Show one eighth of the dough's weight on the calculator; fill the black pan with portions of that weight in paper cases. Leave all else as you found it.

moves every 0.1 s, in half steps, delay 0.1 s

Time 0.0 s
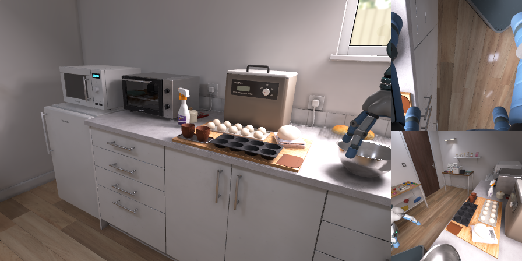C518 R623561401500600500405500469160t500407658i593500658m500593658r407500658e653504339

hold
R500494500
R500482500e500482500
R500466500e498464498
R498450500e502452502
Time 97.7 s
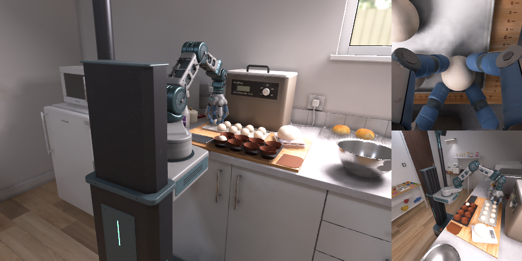C518 R534597594500600500478500597037t500474658i529500657m500530658r473500658e500503537

R500482500
R502464498
R503448487
R504442472e483476471
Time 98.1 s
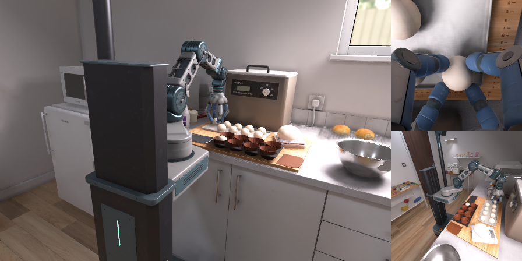C518 R534592594500600500478500597036t500474658i529500657m500530657r473500657e499500535

R508456443
R508478416
R512494397
R514498388
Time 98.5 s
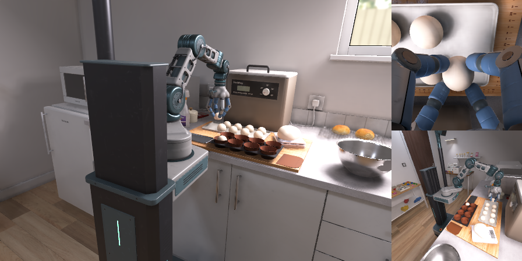C518 R536584581500600500478500597036t500474658i529500657m500530657r473500657e495493524

R513500386
R515500386
R515502386
R515502386
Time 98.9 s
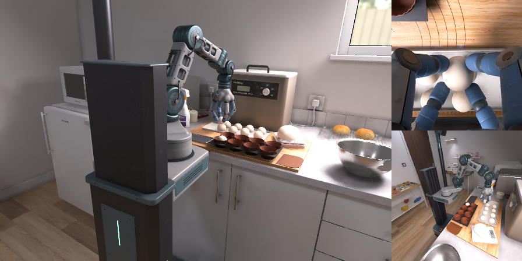C518 R539584557500600501478499597036t500475658i529500657m500529657r473500657e491486511

R512500391
R512500399
R511500420
R509500447
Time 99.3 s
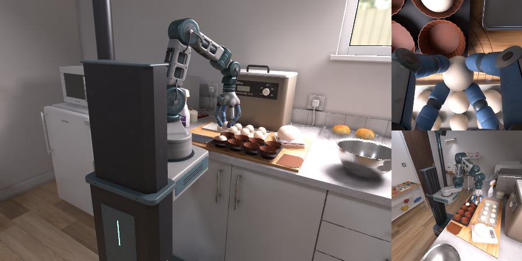C518 R542585535500600501478499597035t500475658i529500657m500529657r473500657e487483503

R505500474
R500500492
hold
hold
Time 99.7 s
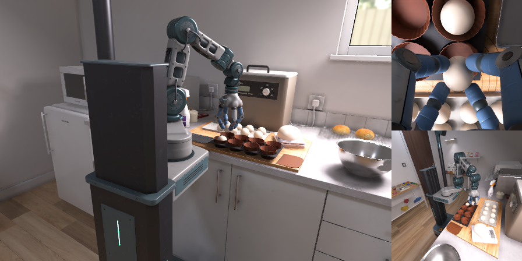C518 R542585530500600500478500597035t500475658i529500657m500529657r473500657e487483502

R500510500
R500520500
R500524502
R500522502
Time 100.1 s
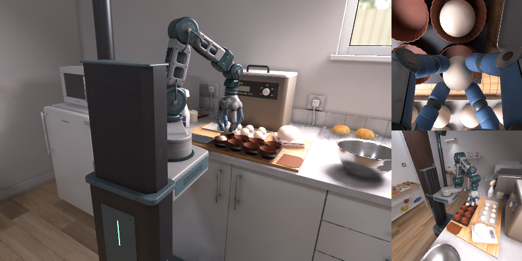C518 R543588530500600500478500597035t500475658i529500657m500529657r473500657e489484503

R500518500
R500512500
hold
hold
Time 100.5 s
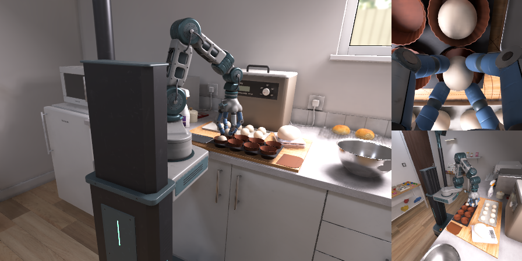C518 R542591530500600500478500597035t500475658i529500657m500529657r473500657e490484503

hold
R500498500t500501499i498500499m500498499r502500499
R500494500t500499500i501500500m500501500r499500500
R501484506t500498500i502500500m500502500r498500500
R502476518t500496500i504500500m500504500r496500500
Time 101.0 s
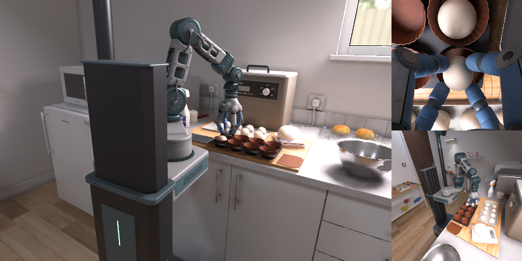C518 R543589531500600500478500597038t500474657i530500657m500530657r472500657e489484503

R506482546t500488500i510500500m500510500r490500500
R509494578t500484500i513500500m500513500r485500500
R513502606m500510500
R515502622m500505500e536530560
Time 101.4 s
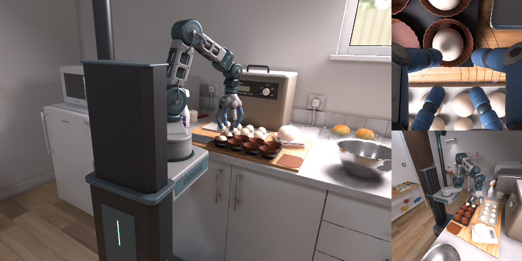C518 R544587545500600499478501597064t500458658i541500657m500542657r459500657e494486509

R514502628
R512502628
R515502624
R516502615
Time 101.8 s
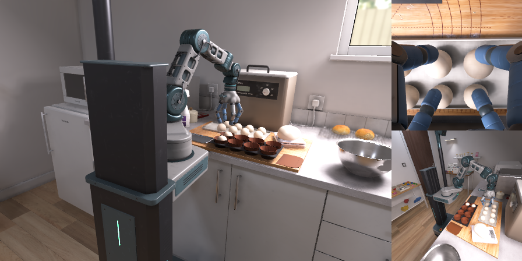C518 R547588574500600499478501598067t500457657i543500657m500543657r457500657e502494524

R512502592
R508502562
R505500530
hold
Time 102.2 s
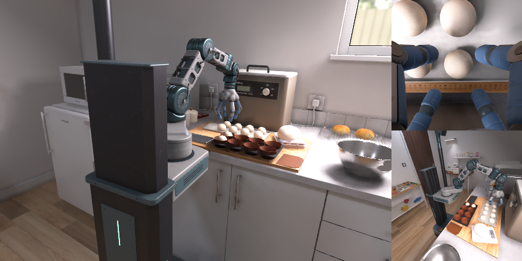C518 R548588585500600499478501597067t500457657i543500657m500543657r456500657e506500532

hold
hold
R500514500t500505500i495500500m500495500r505500500
R500528500
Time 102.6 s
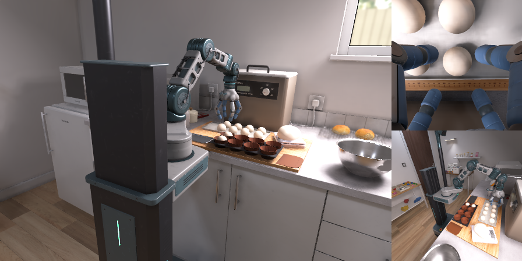C518 R549589586500600500478500597066t500458657i543500657m500542657r457500657e507500532

R500536500t500505500i495500500m500495500
R500536498t500505500i495500500m500495500r504500500
R500528498t500505500i495500500m500495500r504500500
R500516500t500505500i495500500m500495500r504500500
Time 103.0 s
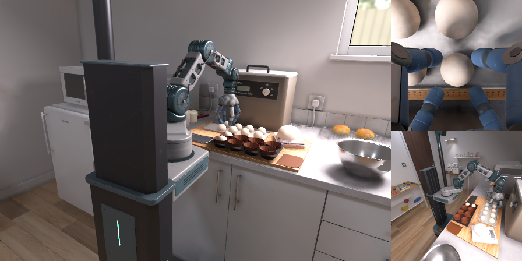C518 R548596585500600500478500597052t500465657i536500657m500536657r463500657e508502533

R502506500t500505500i495500500m500495500r504500500
Rt500505500i495500500m500495500r504500500
Rt500505500i495500500m500495500r504500500
R500500500t500505500i495500500m500495500r504500500
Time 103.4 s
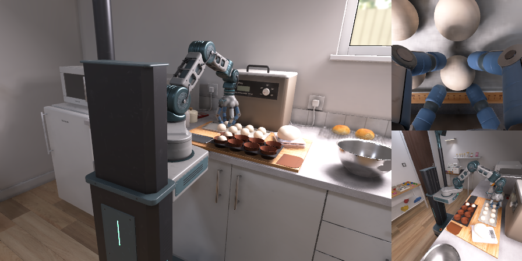C518 R549597585500600500478500597040t500471658i530500657m500530657r468500657e508502533

Rt500505500i495500500m500495500r504500500
Rt500500499i501500500m500500499r504500500
Rt500499499m500501499r504500500
Rr504500500
Rt500504500i494500499m500495499r503500499
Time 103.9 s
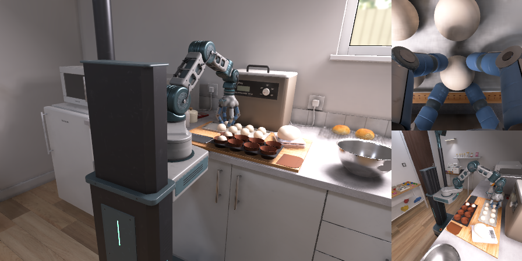C518 R549597585500600500478500597039t500471657i531500658m500530657r473500658e508502533

R500498500t500505499i493500498m500493498r503500498
R500482500
R500464498r504500498
R499446486m500495499
R499440467
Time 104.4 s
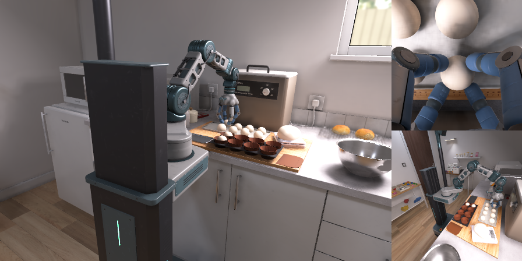C518 R548592585500600500478500597036t500473657i529500658m500529657r473500657e506500531

R500456436e473466455
R500480410e469466445
R500494391
R500498383
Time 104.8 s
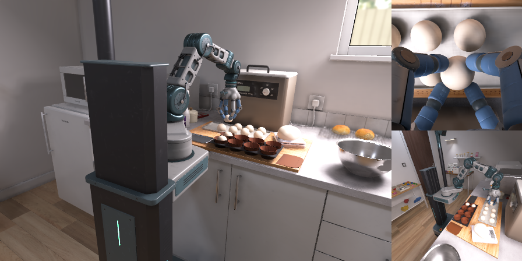C518 R548584571500600500478500597035t500473657i529500658m500528658r473500657e501492520

R498500380
R498502380
R498502380
R500500381
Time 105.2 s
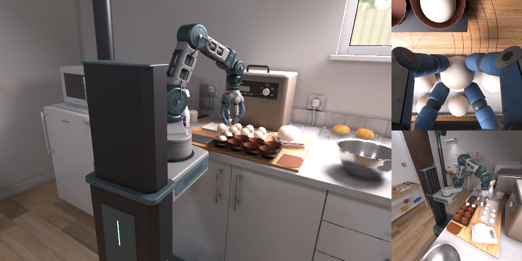C518 R548585546500600501478499597035t500474657i529500658m500528657r473500657e494486508

R500500381
R500500381
R500500383m499496498r503500499
R500500391
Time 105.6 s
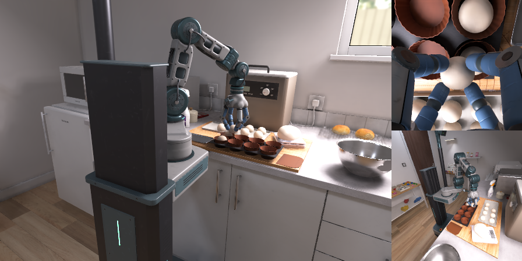C518 R548585521500600501478499597035t500474657i529500658m500528657r473500657e489483499

R500500416
R499500443
R500500471
R502500491m499496498
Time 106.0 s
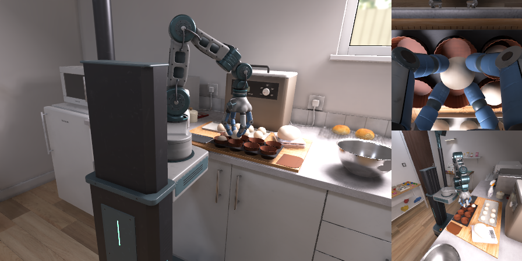C518 R548585505500600501478500597035t500474657i529500657m500528657r473500657e487482497

Rm499496499
Rm499496499
Rm499496499
R500504500m499496498
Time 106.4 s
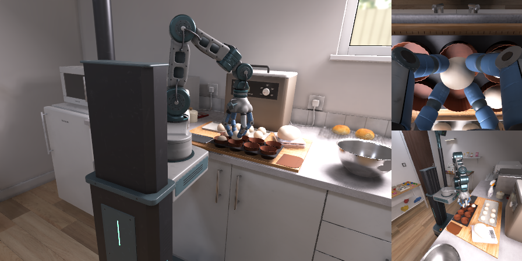C518 R548585505500600500478500597035t500474657i529500657m500528657r473500657e487482497

R500514500m499496498
R500522500m498496498
R500524500m498496499
R498520500m498496499
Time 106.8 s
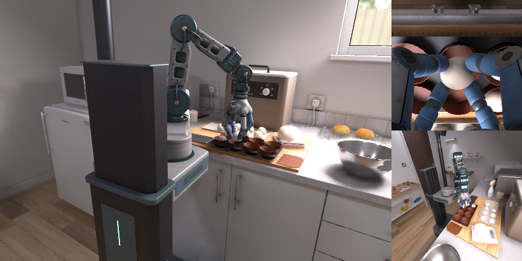C518 R548589505500600500478500597034t500474657i528500657m500528657r473500657e489482497

R498514500m498496499
R500508502m498496499
Rm498496499
R500500500m498496499
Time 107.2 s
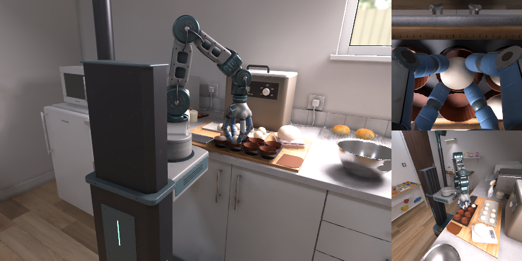C518 R548591505500600500478500597034t500474657i528500657m500528657r473500657e491483497

Rm498496498
Rm498496498
Rt500502499i497500499m499497499r502500499
R500498500t500501500i499500500m500499500r501500500
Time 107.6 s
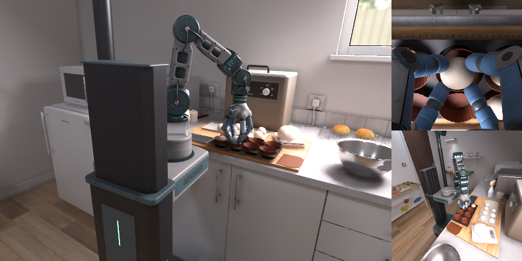C518 R548591505500600500478500597034t500474657i529500657m500528657r473500657e491483497

R500494500t500499500i501500500m500501500r499500500
R501484506t500496500i503500500m500503500r496500500
R502476518t500495500i505500500m500505500r494500500
R507482550t500484500i514500499m500515500r485500500
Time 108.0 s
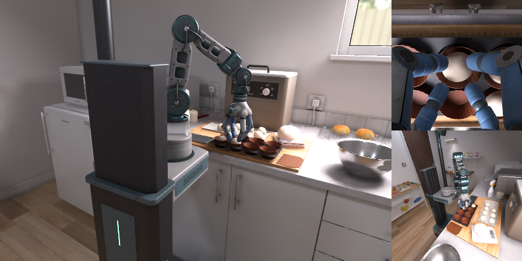C518 R548588507500600500478500597041t500470657i531500658m500530657r470500657e489482497

R508494580i512500500r487500501
R512502608
R513502624t500497500
R515502630e534522550
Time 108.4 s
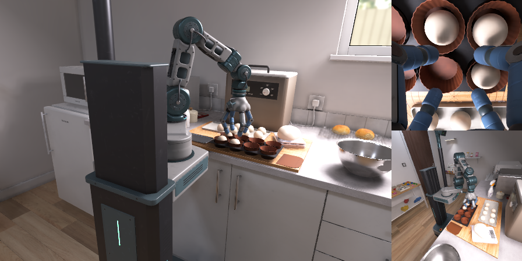C518 R550587527500600499478501597067t500457657i543500657m500543657r457500658e494484503

R515502630
R512502628
R513502620
R510502592
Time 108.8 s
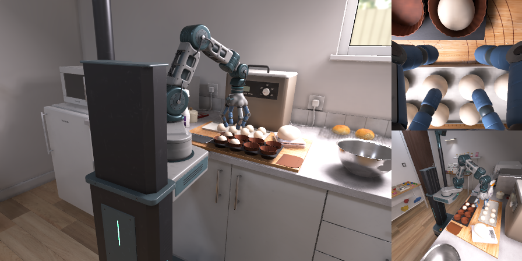C518 R553588553500600499478501597068t500457657i543500658m500544657r457500658e502490515

R508500562
R505500530
hold
hold
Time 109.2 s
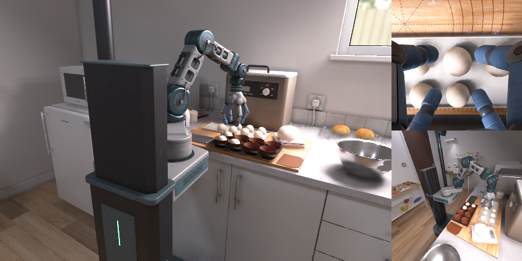C518 R554588562500600499478501597068t500457657i543500658m500544657r457500658e504492519

hold
R502500500
R500502500t500504500i495500500m500496500r505500500
R500514500
R500528500t500504500i495500500m500496500r505500500
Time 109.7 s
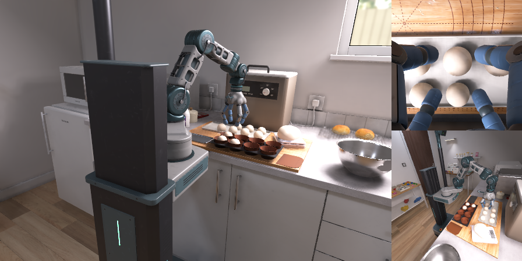C518 R554588562500600500478500597064t500459657i541500658m500542657r459500658e505492519

R500536500t500504500i495500500m500496500r505500500
R500534500t500504500i495500500m500496500r505500500
R500526498t500504500i495500500m500496500r505500500
R500516498t500504500i495500500m500496500r505500500
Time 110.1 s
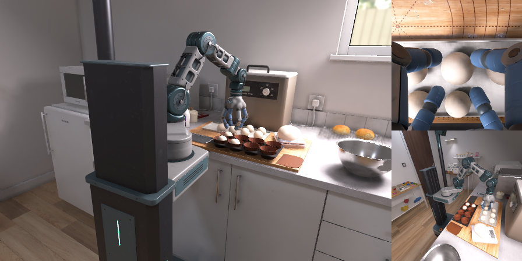C518 R554595562500600500478500597054t500464657i535500657m500537657r465500658e507494521

R500508500t500504500i495500500m500496500r505500500
Rt500504500i495500500m500496500r505500500
R500500500t500504500i495500500m500496500r505500500
Rt500504500i495500500m500496500r505500500
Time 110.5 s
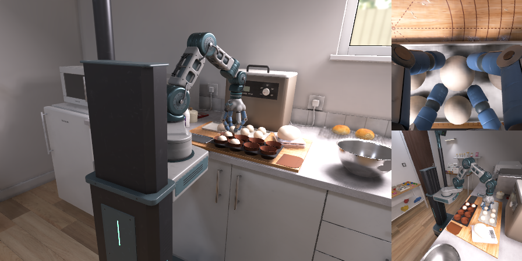C518 R554597562500600500478500597045t500469657i529500658m500533657r471500658e507494521

Rt500504501i500500499m500496501r500500499
Rt500504500i500500499m500496500r500500499
Rt500501500i498500499m500501500r502500499
Rt500502498i492500498m500496498r508500498
Rr507500498
R500498500i494500498m500495498
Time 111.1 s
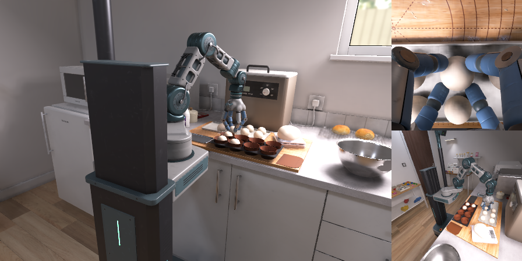C518 R554597562500600500478500597037t500473657i528500657m500529657r472500657e507494521

R500482500
R502464498
R501446487t500502500
R504440470i495500499
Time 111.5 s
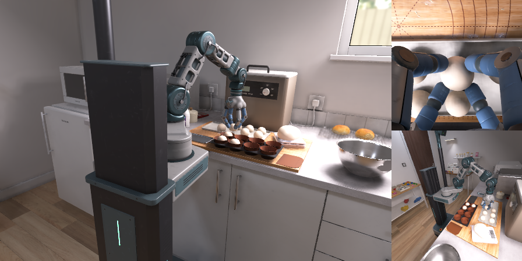C518 R554590561500600500478500597037t500473657i527500657m500529657r473500657e505492519

R505456441
R509480414
R511496395
R512500387
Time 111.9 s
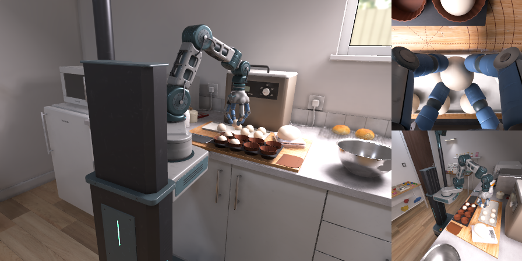C518 R556584545500600500478500597037t500473657i527500658m500529657r473500657e501487510

R510502387
R509502395
R508502418
R506500445
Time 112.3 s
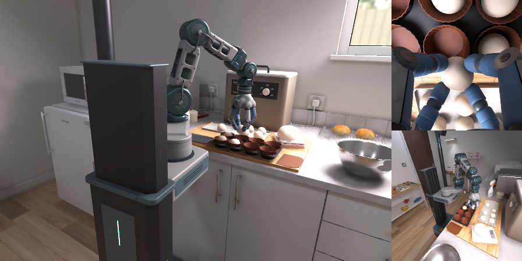C518 R558585524500600501478499597037t500473657i527500658m500529657r473500657e498484502

R502500473
hold
hold
hold
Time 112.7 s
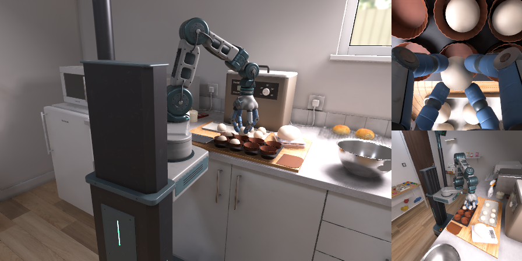C518 R558585520500600500478500597037t500473657i527500658m500529657r473500657e498484501

hold
R498510500
R498518500
R498524500
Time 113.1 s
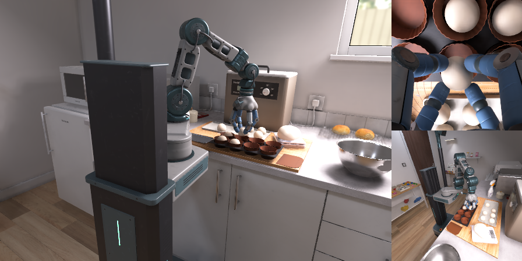C518 R558587520500600500478500597037t500473657i527500658m500529657r473500657e499484501

R498524500
R498518500
R500510500
hold
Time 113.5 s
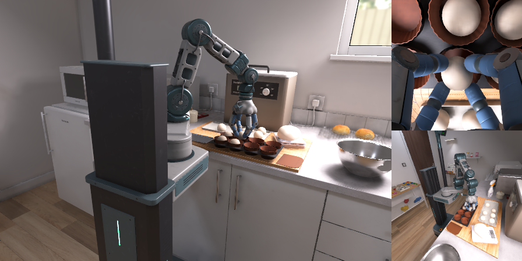C518 R557591520500600500478500597037t500473657i527500658m500529657r473500657e501485502

hold
hold
R500498500i498500499m501498499r502500499
R500494500t500499500i501500500m500501500r499500500
R501486504t500498500i502500500m500502500r498500500
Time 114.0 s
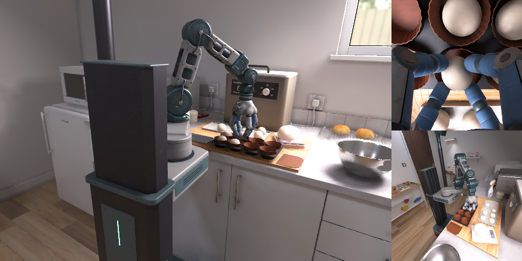C518 R557590520500600500478500597037t500473657i527500658m500529657r473500657e501485502

R503478512t500495500i504500500m500504500r496500500
R511482532t500490500i512500500m500510500r490500500
R519494555t500486500i515500499m500513500r485500500e517512523
R529502582i512500499m500510500e531522536
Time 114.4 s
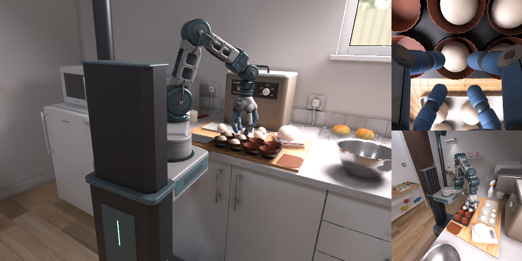C518 R560587527500600500478500597056t500462657i537500658m500538657r464500657e502486504

R532502597i506500500
R533502601
R531502593
R524502572
